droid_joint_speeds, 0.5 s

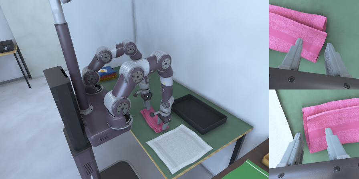R joints 1 36 36 103 62 13 -59, 368 -152 822, -2 19 -98, 6 98 19, 45. L joints -12 43 28 98 45 16 -43, 406 70 824, -3 -19 -98, 21 96 -19, 45. Torso joints 741. Base. Camera -184 -806 1629, 42 75 -52, 85 -53 -7

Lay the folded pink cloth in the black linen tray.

[-0.03, -0.01, 0.20, -0.17, 0.13, -0.06, -0.13, 0.52, -0.01, 0.09, 0.01, -0.07, -0.01, -0.04, -0.01, 0.52, 0.000, 0.000, 0.000, 0.000]
